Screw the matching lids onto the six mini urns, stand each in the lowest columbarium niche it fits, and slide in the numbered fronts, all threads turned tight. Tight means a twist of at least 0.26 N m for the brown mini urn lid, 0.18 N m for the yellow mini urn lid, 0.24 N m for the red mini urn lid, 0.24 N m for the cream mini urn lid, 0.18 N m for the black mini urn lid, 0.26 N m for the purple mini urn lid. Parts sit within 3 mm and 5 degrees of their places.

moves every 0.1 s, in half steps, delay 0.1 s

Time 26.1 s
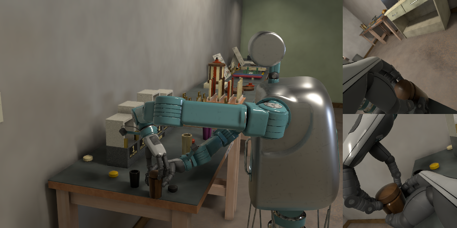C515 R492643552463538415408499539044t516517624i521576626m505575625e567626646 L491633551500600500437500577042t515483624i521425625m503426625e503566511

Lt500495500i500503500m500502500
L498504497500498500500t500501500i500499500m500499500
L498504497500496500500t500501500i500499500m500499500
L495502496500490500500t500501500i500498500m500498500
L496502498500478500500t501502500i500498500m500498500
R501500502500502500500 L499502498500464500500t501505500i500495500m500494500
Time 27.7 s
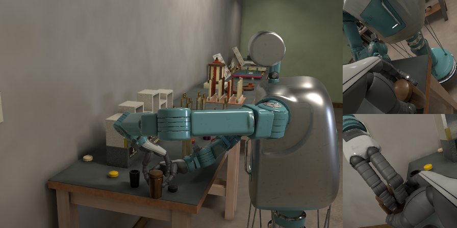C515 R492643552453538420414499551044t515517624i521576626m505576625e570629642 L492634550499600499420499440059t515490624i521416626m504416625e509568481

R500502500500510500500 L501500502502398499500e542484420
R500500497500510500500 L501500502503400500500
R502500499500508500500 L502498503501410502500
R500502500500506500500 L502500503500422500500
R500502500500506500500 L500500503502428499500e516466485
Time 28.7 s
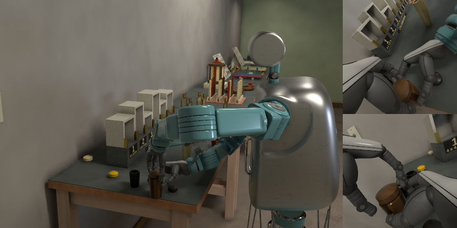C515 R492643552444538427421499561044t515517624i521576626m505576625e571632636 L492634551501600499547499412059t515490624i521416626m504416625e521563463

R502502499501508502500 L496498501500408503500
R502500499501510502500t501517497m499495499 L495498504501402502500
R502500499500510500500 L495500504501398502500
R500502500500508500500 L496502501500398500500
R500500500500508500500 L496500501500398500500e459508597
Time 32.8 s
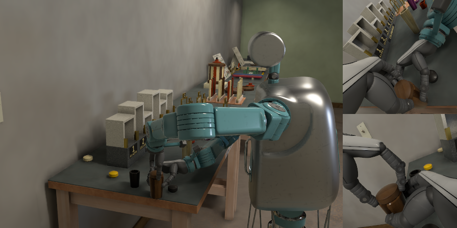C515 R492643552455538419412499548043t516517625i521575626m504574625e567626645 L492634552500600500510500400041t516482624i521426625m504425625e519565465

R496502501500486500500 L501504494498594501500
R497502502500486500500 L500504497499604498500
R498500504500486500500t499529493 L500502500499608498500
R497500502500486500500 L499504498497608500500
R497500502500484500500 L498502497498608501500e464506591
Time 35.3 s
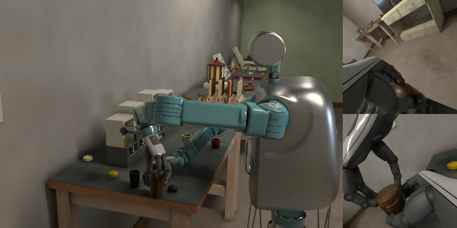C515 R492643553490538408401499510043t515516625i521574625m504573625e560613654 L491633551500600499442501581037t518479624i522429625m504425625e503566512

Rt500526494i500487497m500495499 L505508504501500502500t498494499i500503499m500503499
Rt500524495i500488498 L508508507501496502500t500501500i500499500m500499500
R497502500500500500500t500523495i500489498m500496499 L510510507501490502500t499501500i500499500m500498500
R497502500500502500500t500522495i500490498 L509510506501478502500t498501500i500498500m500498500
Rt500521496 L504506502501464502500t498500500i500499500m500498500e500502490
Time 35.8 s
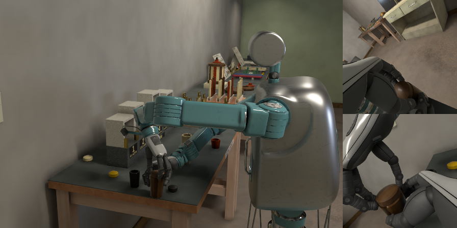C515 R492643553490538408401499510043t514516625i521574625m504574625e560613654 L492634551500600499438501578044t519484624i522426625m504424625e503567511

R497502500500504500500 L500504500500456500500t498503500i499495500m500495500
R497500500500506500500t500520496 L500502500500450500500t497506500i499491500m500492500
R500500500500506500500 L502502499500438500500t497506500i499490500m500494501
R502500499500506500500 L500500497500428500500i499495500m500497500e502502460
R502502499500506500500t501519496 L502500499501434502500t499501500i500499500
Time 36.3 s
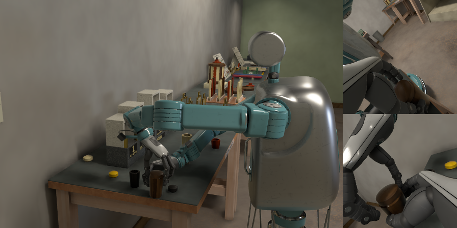C515 R492643553486538409401499515043t514517624i522575625m504575625e561615653 L493635551500600500406500535061t515491624i521415625m504416625e503569505

Rt501519497 L500500500501448502500t500499500
L501500502500472500500
L500500500
R500500500
L500500500500500500500
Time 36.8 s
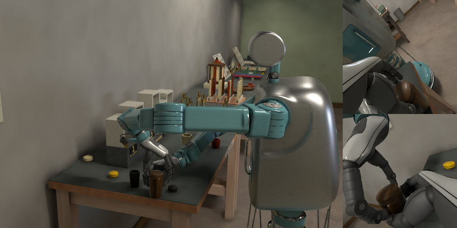C515 R492643553485538409401499516043t514517624i522575625m504575625e561616653 L493634551500600500401500512060t515491624i521416625m504416625e504569501

hold
hold
Rt503526494i499484497m500492498 L502504499t500495500i500505500m500505500
Rt503529493i499482496m500491498 L500506497500502500500
L500506497t500499500i500505500
L502502499500502500500t500501500i500505500m500505500
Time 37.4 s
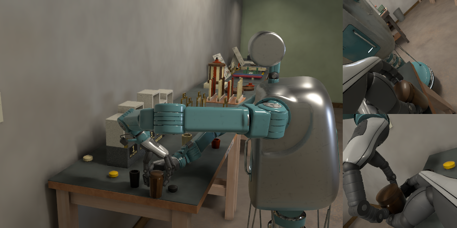C515 R492643553485538409401499516043t515517624i521575625m504575625e561616653 L493635551500600500401500512054t515489624i521420625m504420625e504569500

L503500500500504500500i500505500
L500500500500508500500i500505500m500504500
L500500500500518500500i500505500m500504500
R500500500500498500500 L498502501500526500500i500504500m500504500
L498502501500534500500i500504500m500504500e498494524
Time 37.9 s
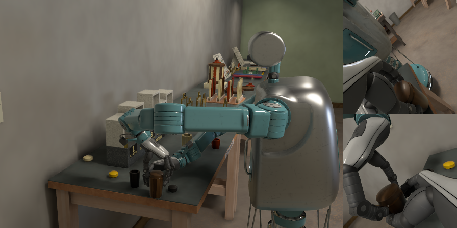C515 R492643553485538409401499516043t515517624i521575625m504575625e561616653 L493635551500600500403500524049t515491624i521427625m504427625e504569503

R499500498500496500500 L498500501500538500500i500499500m500504500
R499500498 L500500500500540500500t500498500i499500500m500499500
R499500498500496500500 L500500500500538500500t500488500i500506499m500502500
L501500502500524500500t499478497i500513497m501505498
Lt499471495i500517496m501508498
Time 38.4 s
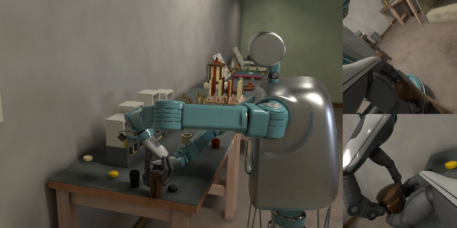C515 R492643553487538409401499513043t515517624i521575625m504575625e560615653 L493635551499600500415499553046t518489625i521428625m504428625e503568507

Lt497472495
Lt497472494i499519495m500510497
hold
R499500498500498500500 L500502500499512498500t496472494
R499502498500496500500 L502502499499534498500e501492514
R499500498500494500500 L502500499500550500500
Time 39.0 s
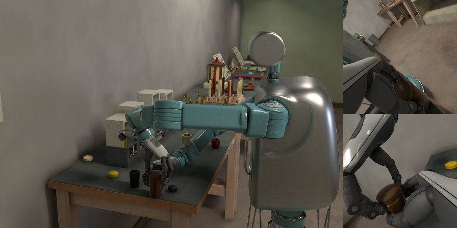C515 R492643553487538409401499513043t516517625i521575625m504574625e560614653 L493635551500600500419500558044t519489624i521429625m504429625e503568509

R500500500500492500500 L503500500500556500500
L502502499500544500500t494471495m501508498
L500502497500524500500
R495498506t501527492i500487497m500492498 Li500515496m501507498
hold
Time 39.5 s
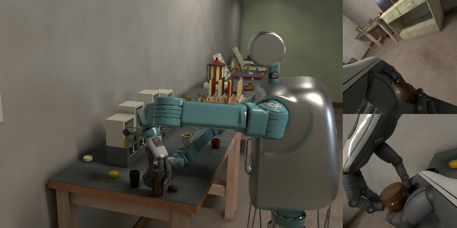C515 R492644552491538408400499509037t517520624i521571625m504573625e560614653 L493635551499600501443499582044t514491624i521432625m504430625e503567511

hold
R494498509500498500500t500519496i499490498m500495499
Rt500506499i500497499m500498499
Rt500499500i500501500m500501500 Lt501469495
Rt500499500m500502500
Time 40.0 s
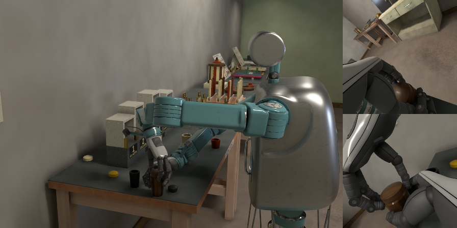C515 R492644551492538408400499508037t517520624i521571625m504573625e559613653 L493635552499600501443498582044t513491624i522432625m504430625e503567511

Rt500500499i500502500m500503500
Rt500501500i500503500m500503500 Lt504469495
R499498508t500498500i500507500m500505500
R500496513500502500500t499493500i500511500m500509500
R503496513t498493500
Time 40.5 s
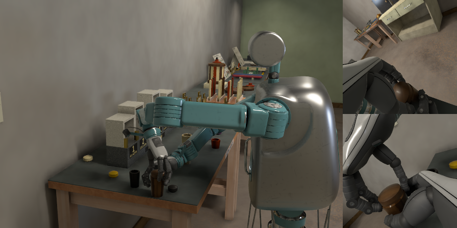C515 R492643553492538408400499508050t517513624i521577625m504578625e560613654 L493635551499600501443499582044t513490624i522432625m504429625e503567511

R503496510499502498500t498494500i500506500 Lt505469495i498514496
R502496506t499499500
Rt500501500
Rt500502500
hold
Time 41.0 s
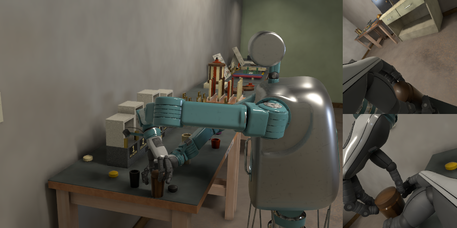C515 R492642555491538408400500510061t515508624i521585625m504585625e560612656 L493635551500600500443500582044t515489625i521430625m504429625e503567511

hold
Rt500505500i500494500m500495500
Lt503471494i499516495m500509497
Rt500505500i500494500m500495500
Rt500499500i500495500m500495500
Rt500499500i500495500m500495500
Ri500496500m500495500
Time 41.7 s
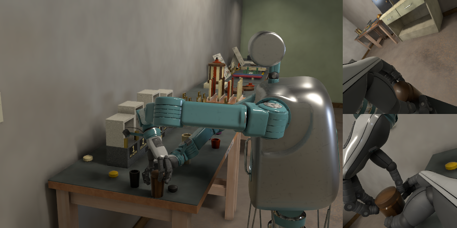C515 R493642555491538408400500510051t515511624i521577625m504578625e560612656 L493635551500600500443500582044t516488624i522430625m503429625e503567511

Ri500496500m500495500
Ri500496500m500496500
Ri500501500m500496500
Rt500504500i500499500m501500500
Rt500511499i500495499m500499499
Rt501516499i499491499m500497499
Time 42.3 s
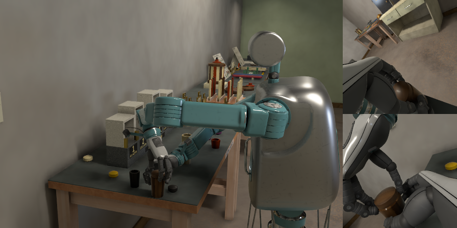C515 R492642555491538408400500510046t515512624i521573625m504573625e560612656 L493635551500600500443500582044t516488624i522430625m503429625e503567511

Rt501517498i499490498m500495498
Rt501517498i499489498m500493499
Ri500488498
hold
Ri500489498
Lt501478497i499513497m501507498
Lt500493499i500504499m500503499
Lt500501500i500499500m500499500
L500500500500498500500t500501500i500499500m500499500
L500498500t500501500i500498500m500498500
L500486500500500500500t500501500i500498500m500498500
L500472500t500504500i500493500m500493500e502480499
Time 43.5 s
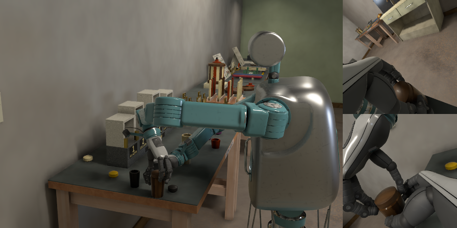C515 R492642555491538408400500510044t515513624i521572625m504572625e560612656 L493635551500600500442500582049t516491624i522428625m503426625e503566511

L500456500500498500500t500506500i500488500m500489500e503470498
L499448498500492500500t499502500
L499458496500482500500t499498500m501495500
R500498500 L501476492500472500500
R500488503 L500490490500466500500t500497500
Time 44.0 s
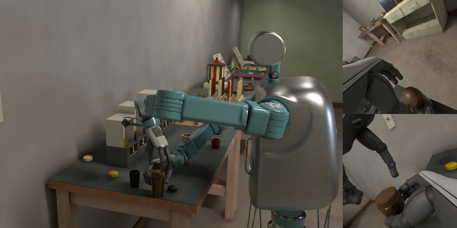C515 R492642555491538408400500510044t515513624i521572625m504572625e560612656 L493624550499600500435500576063t515494624i522416625m504416625e504561508

R500476507500504500500e494480512 L498494491500462500500i499500500
R497468520500514500500 L500496490499462498500
R497468532500526500500 L501496492499462498500
R496470544500532500500 L500498490500462500500e502498476
R494470548500536500500 L500498490500462500500e503494475
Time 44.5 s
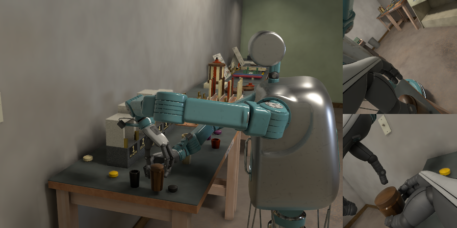C515 R492636560479538410403500523044t515513624i521572625m504572625e562611660 L493623548500600500413500550061t515492624i521415625m504416625e504562502

R493470550498538501500 L500496490500462500500
R495472549498538501500 L500496490500462500500
R495478549500538500500e510514500 L500496490502462499500
R492480546500538500500e505510496 L500498490500464500500
R491482547498538501500e503512490 L500496490500464500500
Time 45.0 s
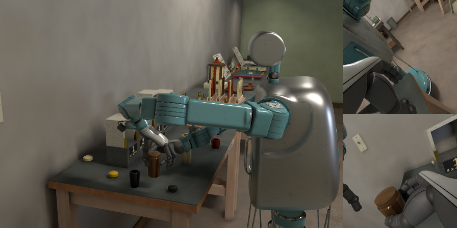C515 R489629574450538422416500554044t515513624i521572625m504572625e566615662 L493622545500600500401500517061t515492624i521415625m504416625e506562495

R494484548498538501500e503514488 L500496490500462500500
R494484548500538500500e505520481 L500496490500462500500
R492484546500538500500e510530470 L500496490500462500500
R492488546500540500500 L500496490500462500500
R491490547500540500500 L500498490500462500500
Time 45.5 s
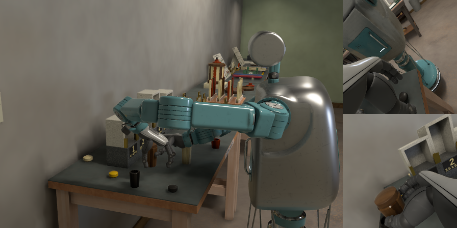C515 R486624587426537444440500580044t515513624i521572625m504572625e568621656 L493621543500600500402500483061t515492624i521415625m504416625e508561485

R490488546500538500500 L500498490502462499500
R490488546500538500500 L500496490502464499500
R491490544498538501500 L500496490500464500500e518494464
R491492547500538500500 L500496490500462500500
R490490546500538500500e482494473 L500496490500462500500
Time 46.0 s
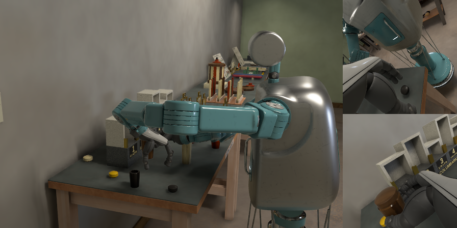C515 R482621601411537472471501596044t515513624i521572625m504572625e566623649 L493620540500600500413500450061t515492624i521415625m504416625e513561475

R488488544500540500500e484502467 L500496490500462500500
R488486547501540502500e493514455 L500498490500462500500
R490490546500538500500e500520447 L500498490500462500500
R490488546498538501500e497512450 L501496492500464500500
R487488545500538500500e485494461 L501496492500464500500
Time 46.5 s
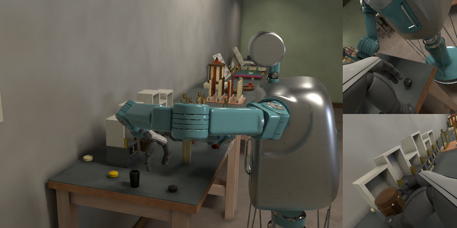C515 R479618614407537505506501600044t515513624i521572625m504572625e564625638 L493619537500600500436500423061t515492624i521415625m504416625e519561466

R481490545500534500500e473474478 L500496490500464500500
R475490539501530502500e466462491 L500498490500466500500
R470496530501520502500e469462499 L501498494503476500500
R472500519500508500500e475470504 L499498496500486500500
R482502509e486482505 L499498498500494500500
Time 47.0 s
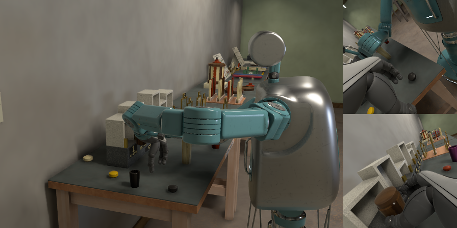C515 R473617625411536528531501595044t515513624i521572625m504572625e556617635 L493619535500600501459501409061t515492624i521415625m504416625e524562460

hold
hold
hold
R488502504e492488503
R473502508498500501500e485476504
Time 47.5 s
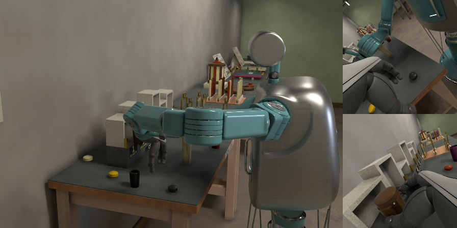C515 R471617626411536528531501595044t515513624i521572625m504572625e556616636 L493618535500600501461500408061t515492624i521415625m504416625e524562459

R464502512e481470502
R466504511e480470500
R476508508e486478501
R486508505e493488500
R496506501e497494500
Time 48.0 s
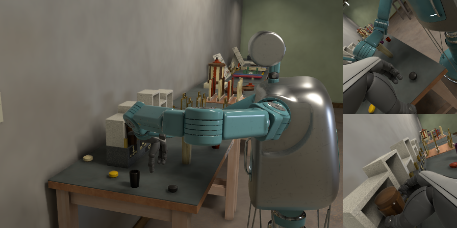C515 R463618628411536528531501595044t515513624i521572625m504572625e551609636 L493618535500600500461500408061t515492624i521415625m504416625e524562459

Re498498501
R500500500
hold
hold
hold
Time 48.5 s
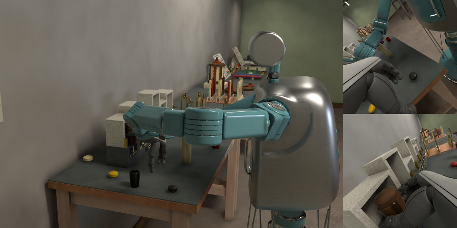C515 R463619628411536528531501595044t515513624i521572625m504572625e551609636 L493618535500600501461500408061t515492624i521415625m504416625e524562459

Rt501513498i500492498m500495498
Rt500504500i500497500m500498500e498494504
Rt500499500i500501500m500501500
Rt500499500i500502500m500502500
Rt500499500i500502500m500502500
Rt500498500i500502500m500503500
R506500498t500495500i500507500m500507500
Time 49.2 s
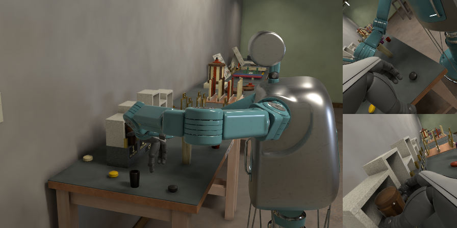C515 R463619628411536528531501595049t515510624i521575626m504574626e551608637 L493618535500600501461500408061t515492624i521415625m504416625e524562459

R514500495t500497500i500508500m500508500
R527500492t501500500
R536500488t500503500e517526502
R531500488e518528497
R522502493t500503500e512522496
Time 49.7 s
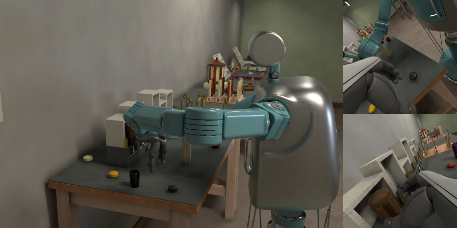C515 R470619626411536528530502595058t515509624i522583626m504582626e554613638 L493618535500600501461500408061t515492624i521415625m504416625e524562459

R510502497
R504500499t500501500
hold
hold
hold
R497508500t500505500i500495500m501494500
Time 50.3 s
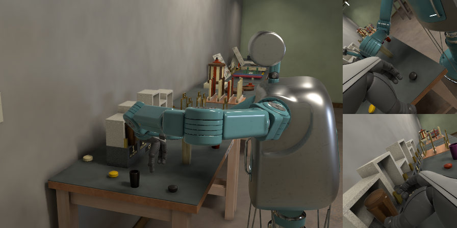C515 R471619626411536528531501595057t515511624i522583626m504582626e555614638 L493618535500600501461500408061t515492624i521415625m504416625e524562459

R496514501500502500500t500511500i500489500m501488500
R496520501t500512500i500488500m500488500
R494522499502500499500t500511500i500487500m500487500
R494522499t500510500i500489500m500494500
R496520501t500509500i500493500m500494500e497496500
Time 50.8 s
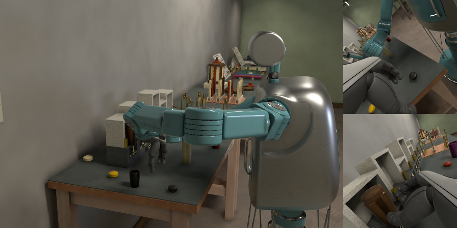C515 R470623626411536529531501595028t515524625i522568626m504567626e555615636 L493618535500600501461500408061t515492624i521415625m504416625e524562459

R496520501500500497500t500504500i500496500m500496500e494492502
R494516502t500500499i500498499m500499499e493490500
R492512503t500505499i499496499m500497499e493490500
R488504504t500502500i499500500m500499500e491488502
R482500509i500501500e489484499
